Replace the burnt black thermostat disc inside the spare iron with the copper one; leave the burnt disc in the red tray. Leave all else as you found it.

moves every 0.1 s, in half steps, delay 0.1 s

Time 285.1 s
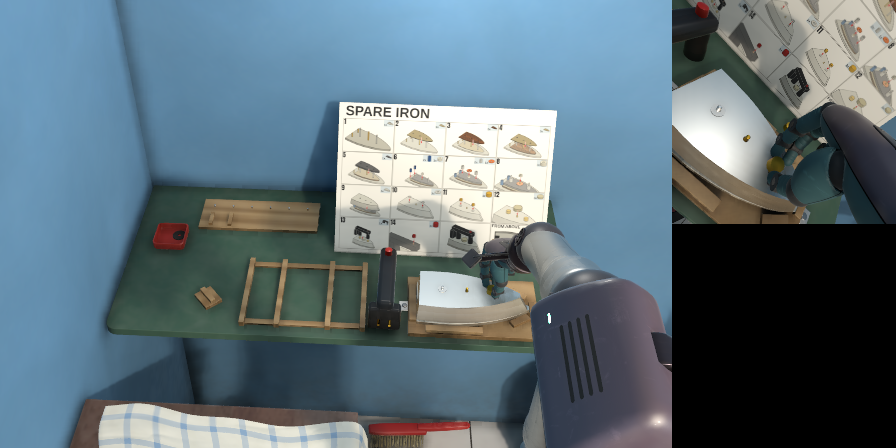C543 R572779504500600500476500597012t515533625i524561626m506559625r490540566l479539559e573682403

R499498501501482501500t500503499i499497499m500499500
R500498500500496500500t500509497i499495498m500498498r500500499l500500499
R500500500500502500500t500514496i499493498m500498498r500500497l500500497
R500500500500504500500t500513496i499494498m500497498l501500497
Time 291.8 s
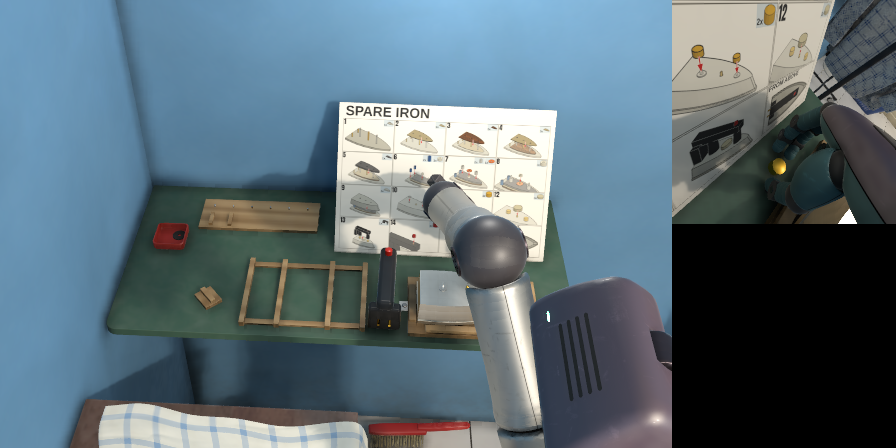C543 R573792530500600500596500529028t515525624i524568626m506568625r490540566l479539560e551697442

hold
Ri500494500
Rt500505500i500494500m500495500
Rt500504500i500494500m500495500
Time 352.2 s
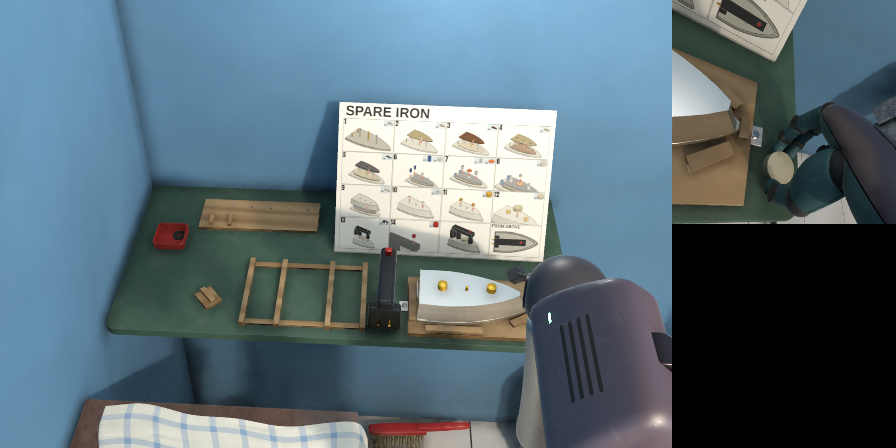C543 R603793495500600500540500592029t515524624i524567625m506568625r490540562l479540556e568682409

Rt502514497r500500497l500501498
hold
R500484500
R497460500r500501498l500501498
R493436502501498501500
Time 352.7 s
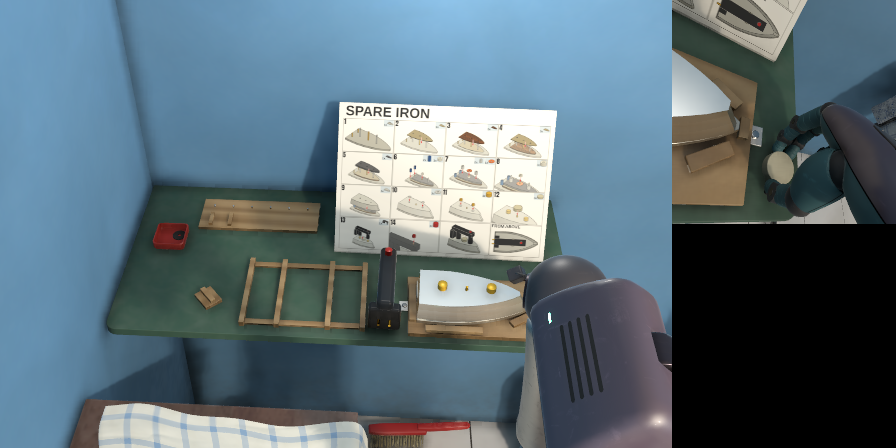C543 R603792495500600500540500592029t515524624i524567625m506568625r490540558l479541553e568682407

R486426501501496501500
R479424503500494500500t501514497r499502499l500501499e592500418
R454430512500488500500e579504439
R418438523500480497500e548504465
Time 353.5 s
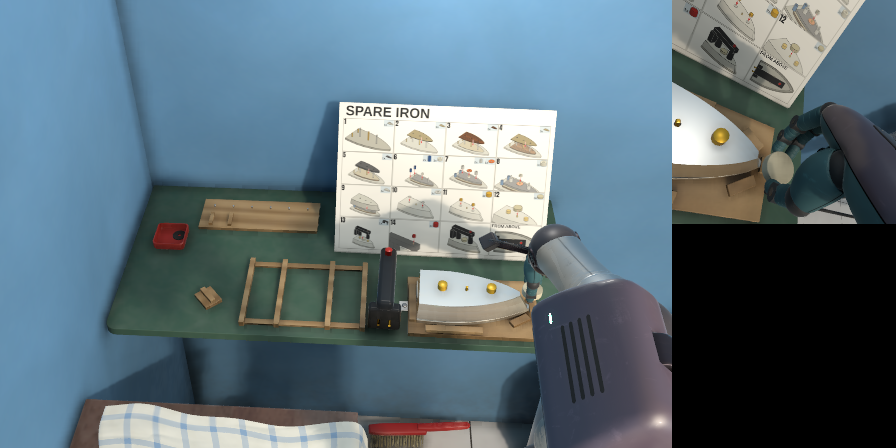C543 R585774500500600500526500597029t515524624i524567625m506568625r490542556l478542551e582682394

R373510531500470500500
R408518522500478500500
R445516513
R476510506500494503500
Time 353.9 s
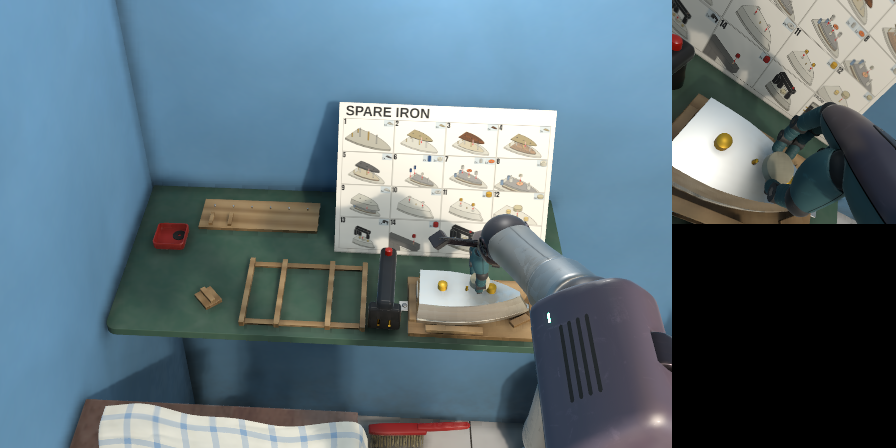C543 R563775506501600500509500600029t515524624i524567625m506568625r490542556l478542551e572682400

R493504502
hold
hold
hold
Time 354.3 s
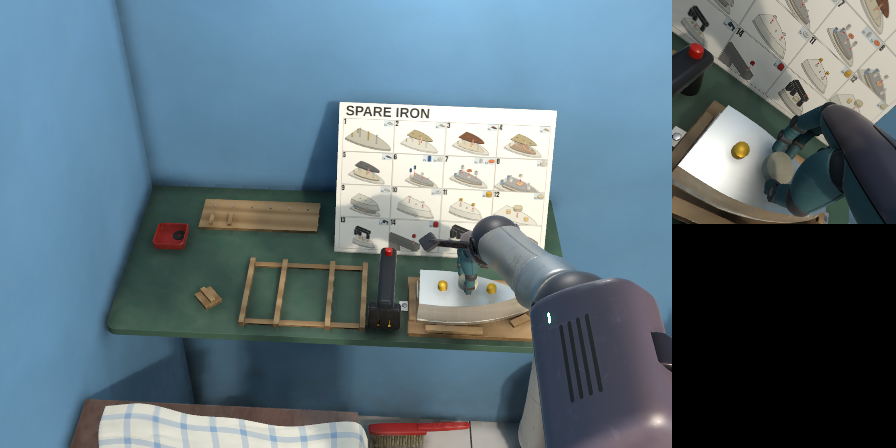C543 R560776506500600500506500600029t515524624i524567625m506568625r490542556l478542551e569682402

hold
R501500499
R501502499
R501506499
R501508499
R500510500
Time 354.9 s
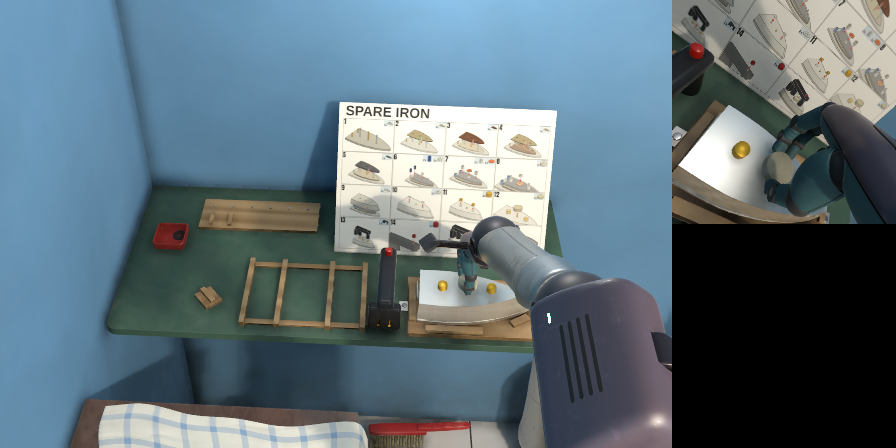C543 R560777506499600500506500600029t515524624i524567625m506568625r490542556l478542551e569682402

R500512500
R503512500
R503510500
hold
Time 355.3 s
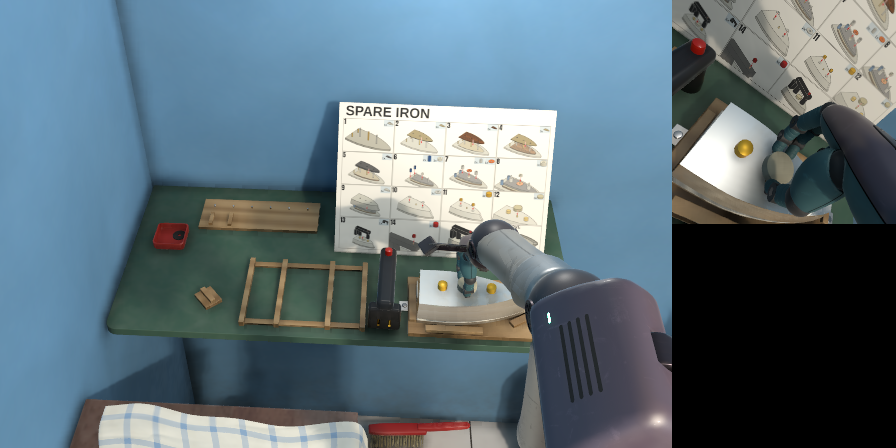C543 R560779506500600500506500600029t515524624i524567625m506568625r490542556l478542551e567682403

hold
hold
Rt500512497i499493498m501495498r500501500
Rt500505499i499497499m500498499
Rt500499500i500501500m500501500r500499500
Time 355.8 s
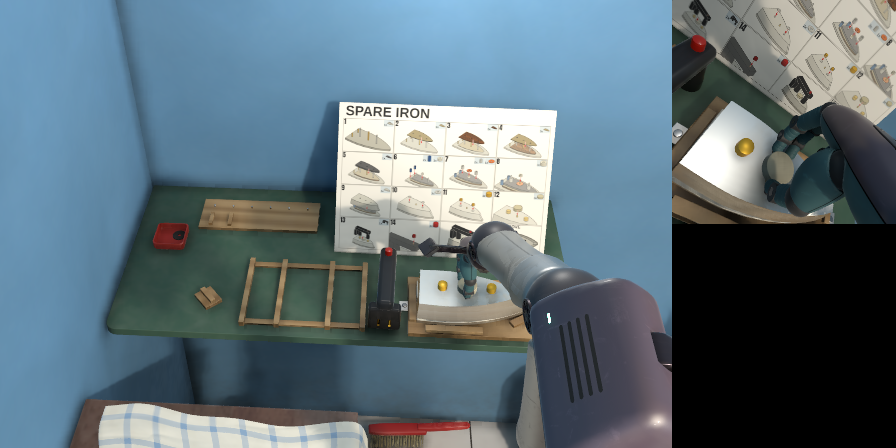C543 R560779506500600500506500600029t515523624i524566625m506568625r490542556l478542551e567682403

Rt500497500i500503500m499503500r500499500
R501500499t500496500i500505500m500505500
Rt500493500i500510500m500508500r500500503l500498503
Rt500495500r500499504l500499503
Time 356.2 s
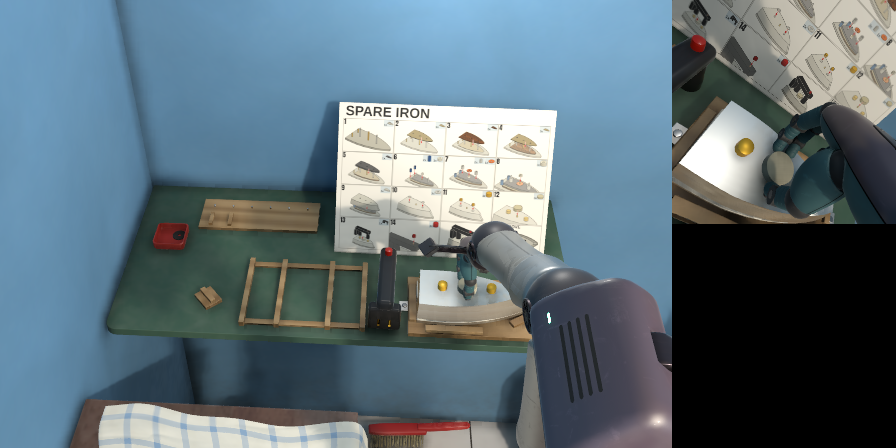C543 R560779506500600500506500600035t515520624i524569625m506571625r490542556l478542551e567682403

Rt500498500i500505500r500497505l501498506
Rr500499506l500500504
R501492499l500500503
R503482497r500501503l500500502
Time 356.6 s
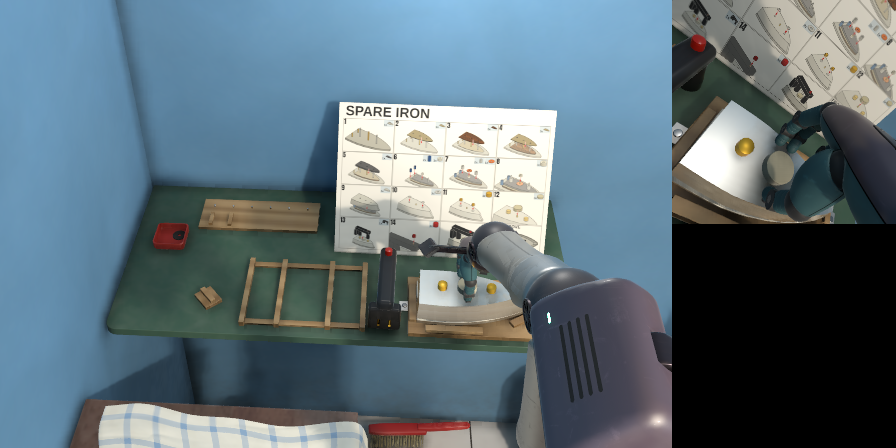C543 R560779506500600500506500600046t515516624i524577625m506577625r490539562l478540556e567682403

R503474497r500500502
R503472497r500500502
R501480499l501500501
Rm501500500
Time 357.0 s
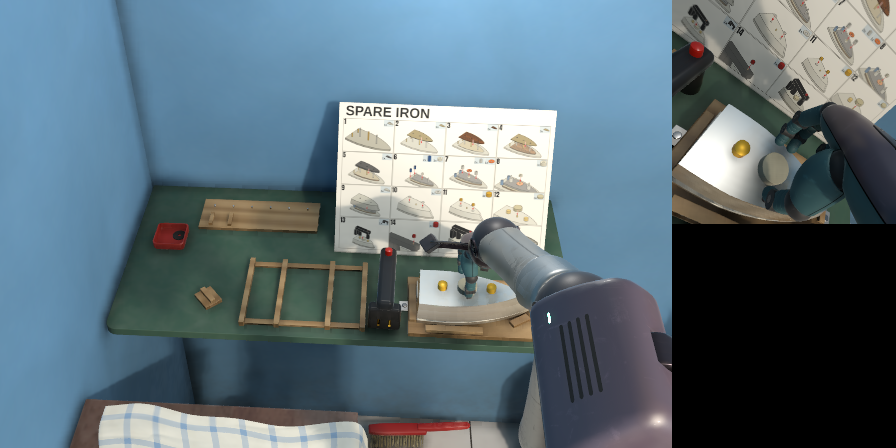C543 R560776506499600500506500600046t515516624i524577625m506577625r490540565l478540558e570682401

Rl500499501
Rt500503500i500496500m500497500l500499501
Rt500512500i500488500m500488500
Ri500488500
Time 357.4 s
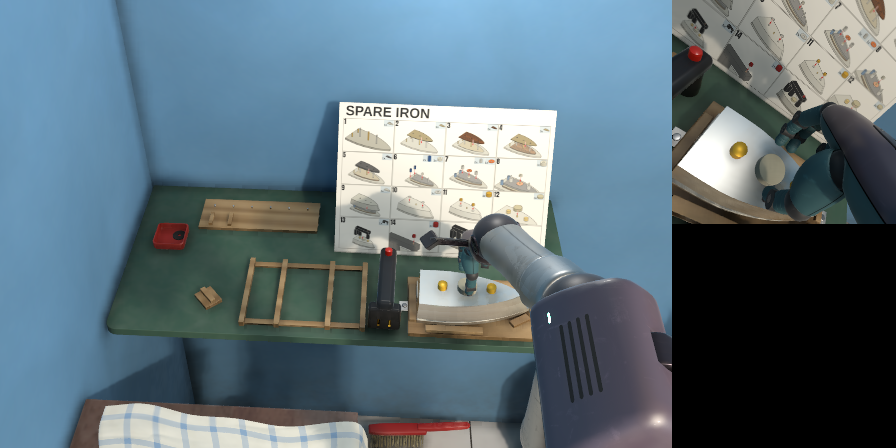C543 R560775506500600500506500600045t515517624i524577625m507577625r490540566l478539559e571682401

Rt500511500i500488500m500488500
Rt500508500i500494500m500495500
Rt500502500i500495500m500495500
Rt500503500
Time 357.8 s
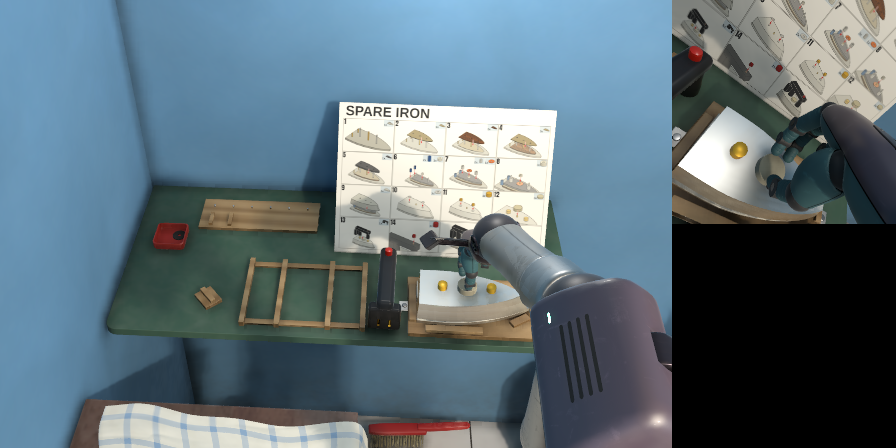C543 R560775506500600500506500600018t515530624i524563626m506563625r490540566l478539559e571682401

Rt501501500
Rt501506499i499496499m500497499r500500498l501500499
R503506500t500501500i499499500m500499500r500500499l501500500
R501512499i500501500r500500501
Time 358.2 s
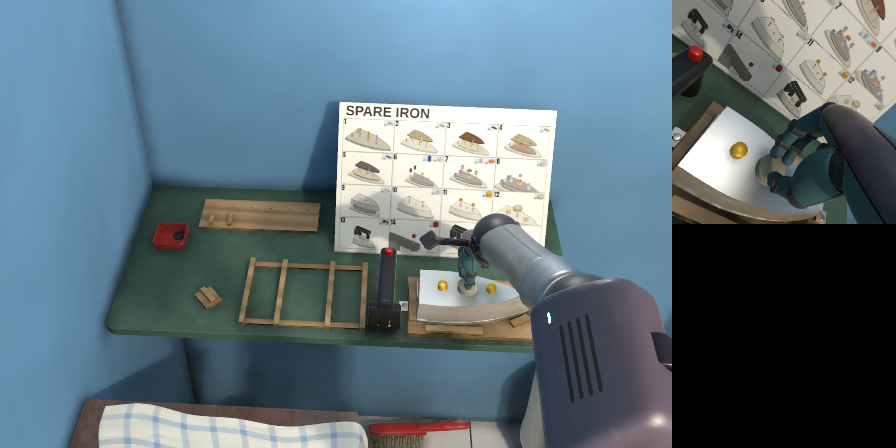C543 R560775506500600500506500600012t515533624i524559625m506560625r490540566l479539559e571682401

R501520499r500500501l500500501
R501522499
R501522499m500501500
R501528499t500501500
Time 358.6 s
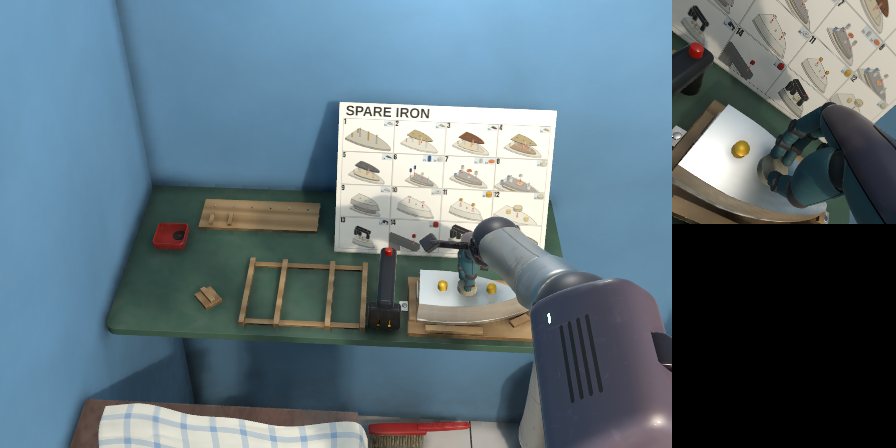C543 R560776506499600500506500600012t515533624i524559625m506559625r490540566l479539560e569682402

R501530499499500499500
Ri500502501m500502501
Ri500503501m500503502
Rt501503500
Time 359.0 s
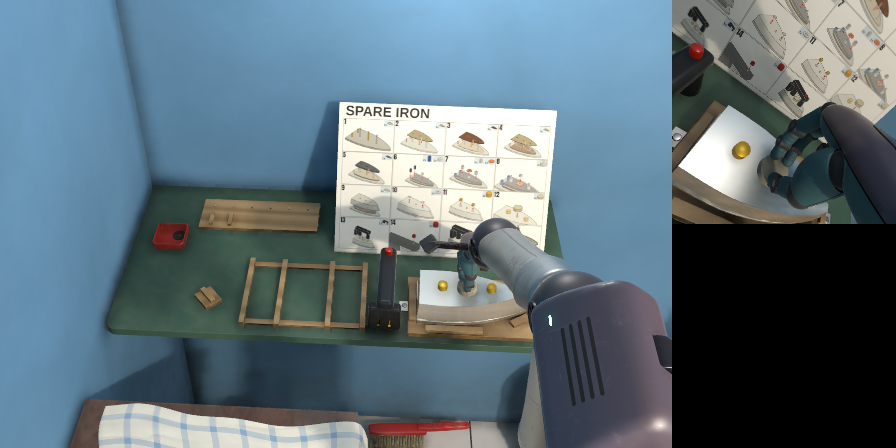C543 R560777506499600501506499600012t514531624i523558624m506558624r490540566l479539560e568682403

Ri501504502m500504502
Ri501505502
R503522497t501498500i501511502m500511502
R503512497i501513501m501512502
R503502497t502492500i501518501m501517502
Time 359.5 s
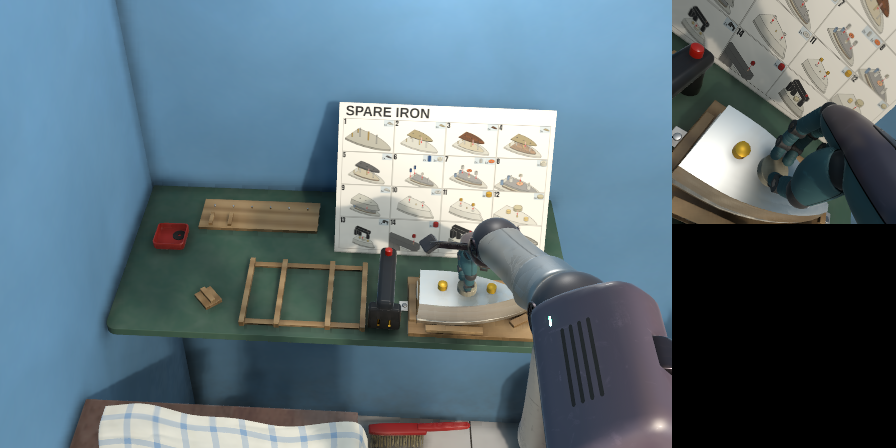C543 R560777506499600500506500600015t515532624i523561625m506564625r490540566l479539560e568682402

R503490497t502482500i500526500m500522501
R496484499500492500500t501479500i500511500m500515500
R483480501501476499500t499489500i500502500m500503499
R465484503500456500500t499499500i500495500m500495499
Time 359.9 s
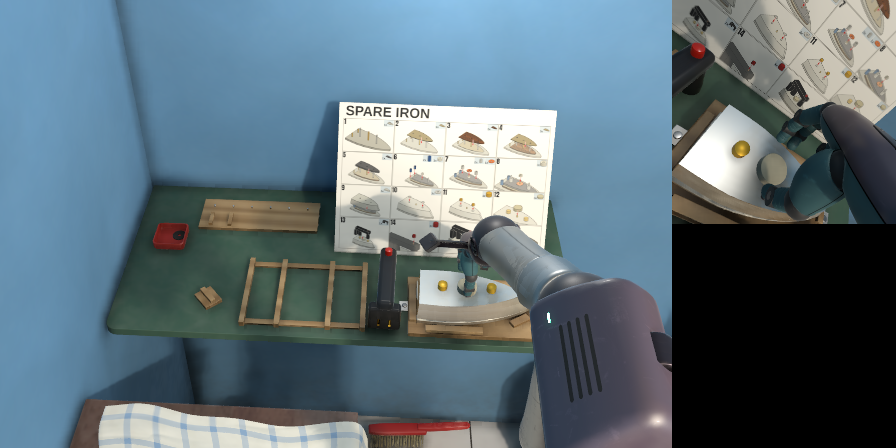C543 R560776506500600500504500600052t516515624i524581625m506583626r490540566l479539560e570682401

R449490506500438500500i500496500m500494500
R440492508500426500500
R431490508500414500500e488502538
R421488510501404501500e484506550
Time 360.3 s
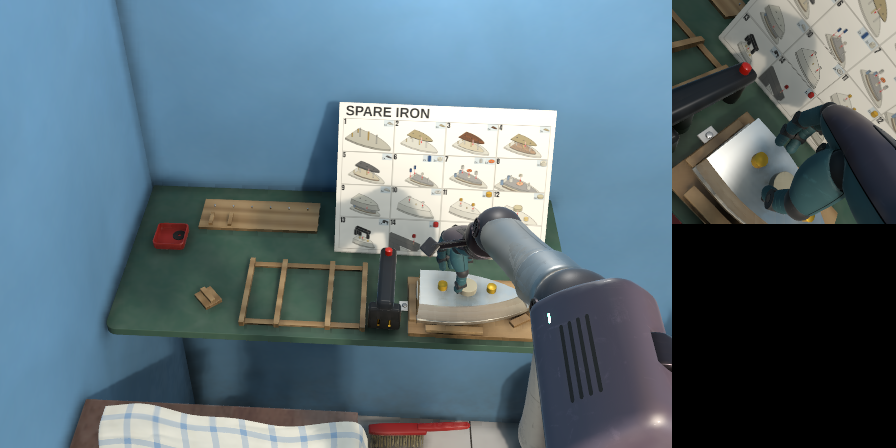C543 R550774507501600499465501594045t515517624i524577625m506576625r490540566l479539560e568682405

R416488510501396501500
R410488511501392501500
R409488512500390503500
R410488511500392503500
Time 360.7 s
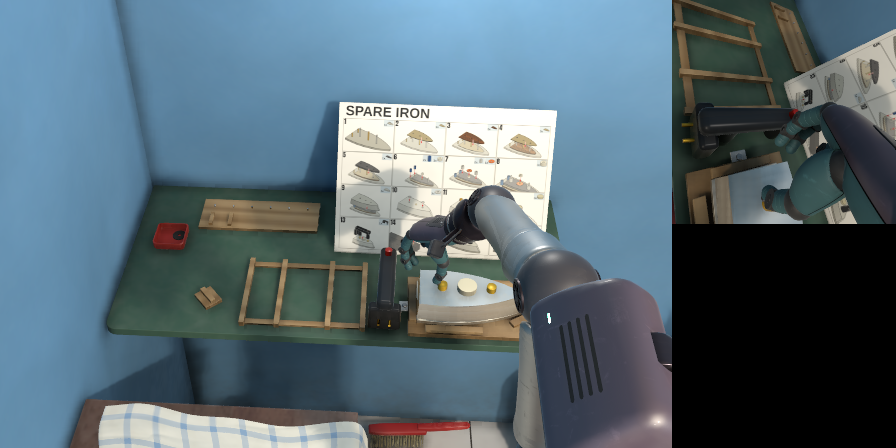C543 R538772509501600500424501565045t515517624i524576625m506576625r490540566l479539560e566683412

R420490509500402503500
R434492505500420503500
R458496502499446501500
R479498500499470501500
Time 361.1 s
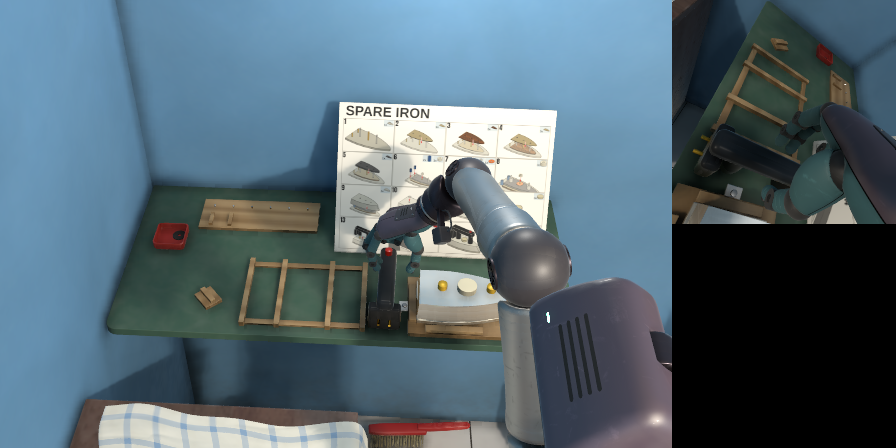C543 R525771510500600500402500518045t515517624i524576625m506576625r490540566l479539560e560687426

hold
hold
hold
R503514500
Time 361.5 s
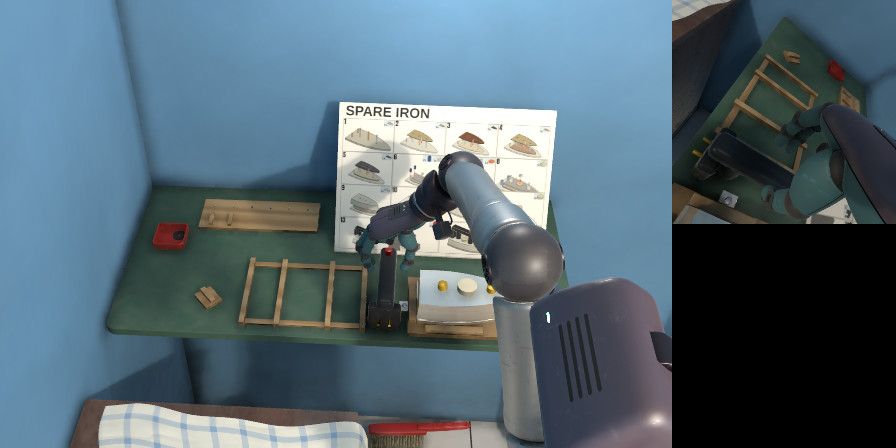C543 R523771510500600500400500509045t515517624i524576625m506576625r490540566l479539560e559689430

R503530500501498499500
R503544500
R501544501
R501532499
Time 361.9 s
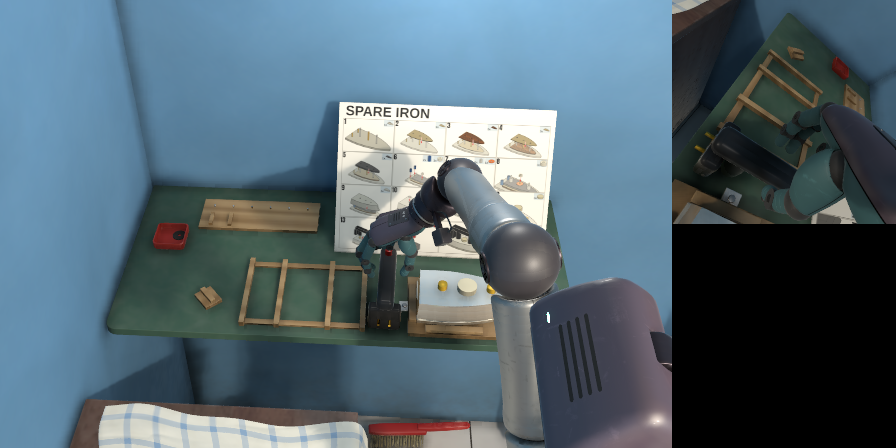C543 R523775511500600500400500508045t515517624i524576625m506576625r490540566l479539560e559689431

R501516499
hold
Rt500504500i500495500m500495500
hold
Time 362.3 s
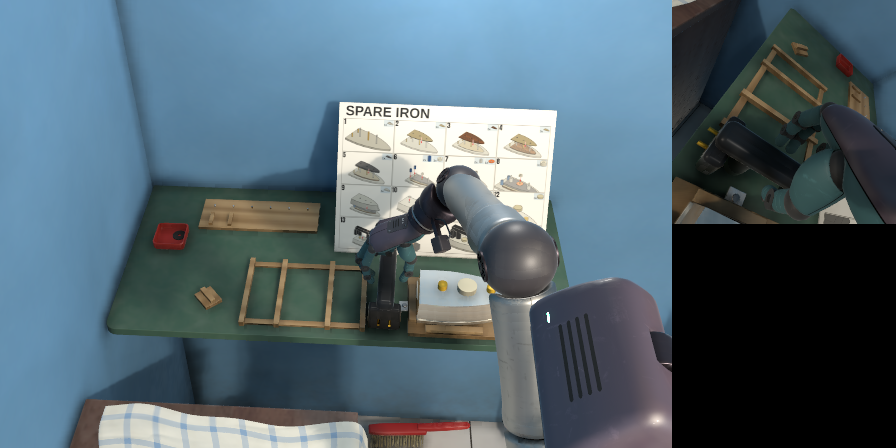C543 R523778511501600500400500508044t515517624i524576625m506576625r490540566l479539560e558690432

Ri500495500m500495500
Rt499504500i500495500m500495500
Ri500495500m500495500
Rt500504500i500495500m500495500
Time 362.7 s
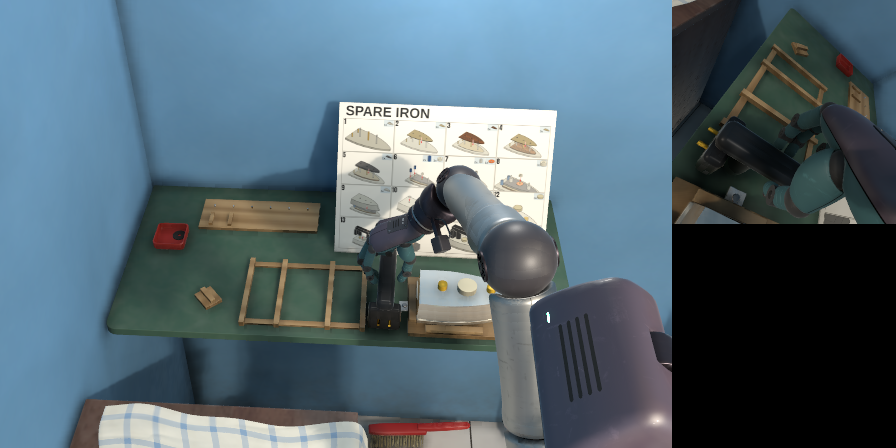C543 R523778511501600500400501508033t515522624i524570626m506570626r490540566l479539560e558690432

Rt500504500i500494500m500494500
Rt500503499i500498499m500498499
Rt501511498i499495499m500496498r500500498l500500498
Rt502519495i498493497m499493496r500500497
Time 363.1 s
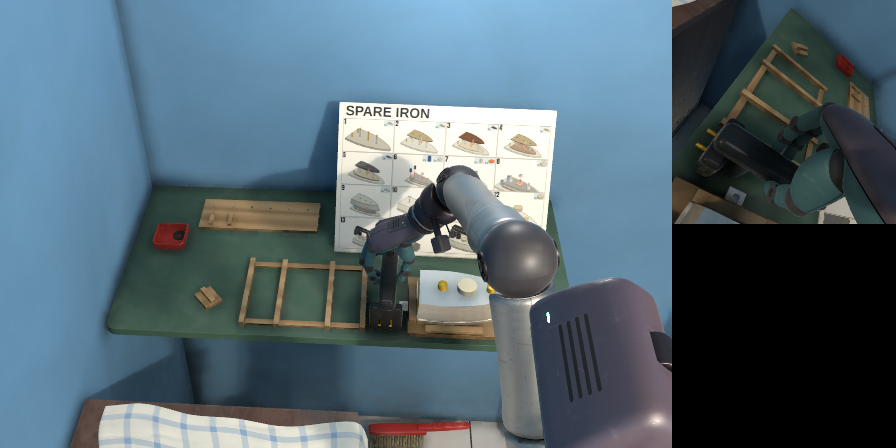C543 R523778511501600500400501508029t515522624i524566625m507566626r490540566l479539560e558690432

Rt502521495i498491498m499491497l501500497
Ri499489497m499490496r500500497l501501497
Rr500500497
Rr500500497l500500498
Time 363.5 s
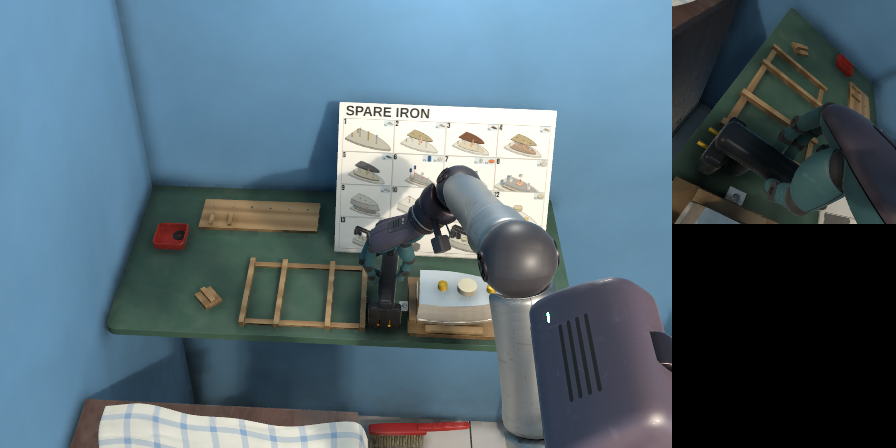C543 R523778511501600500400501508027t515524624i524566625m506566625r490540562l479540556e558690432

Rr500500497l500500498
hold
Rr500501497l500501498
R501484499
R501458499
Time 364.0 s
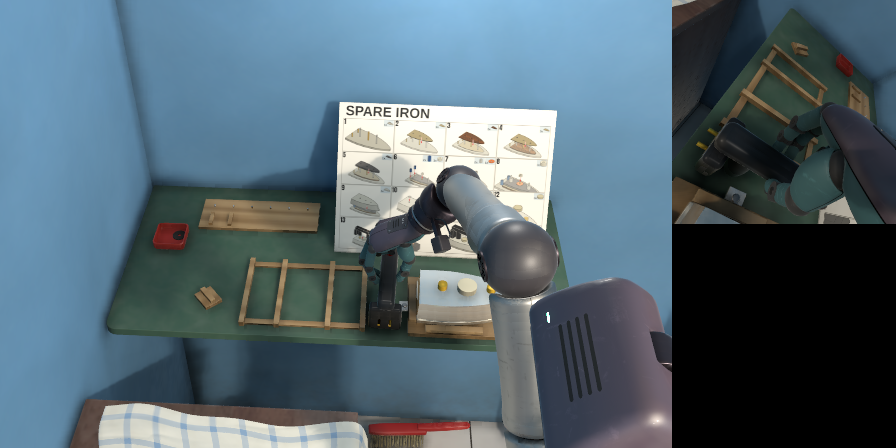C543 R523778511501600500400501508027t515524624i524566625m506566625r490540559l479540553e558690432

R506428500501506501500r500501498l500501498
R513404498501516501500
R527404494499534501500
R542422492499556501500t501520494m500491497r499501499
